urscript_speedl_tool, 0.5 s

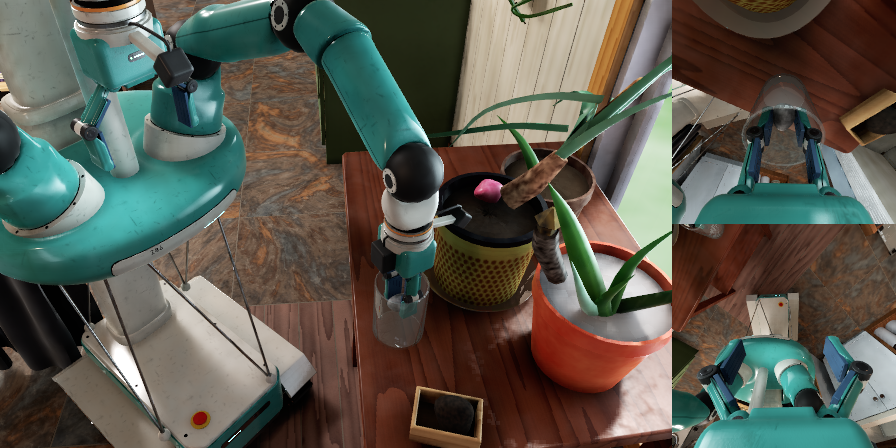R -210 337 508, 0 100 0, -66 0 -75, 96. L 87 633 536, 0 100 0, 48 0 -88, 28. Camera 711, -1 67 74, 100 2 0

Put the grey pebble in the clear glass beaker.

speedl(in_tool([0.000, 0.000, 0.000, 0.00, 0.00, 0.00]), a=5) # right
rq_move(0) # right
speedl(in_tool([0.000, 0.000, 0.068, 0.00, 0.00, 0.00]), a=5) # left
rq_move(219) # left
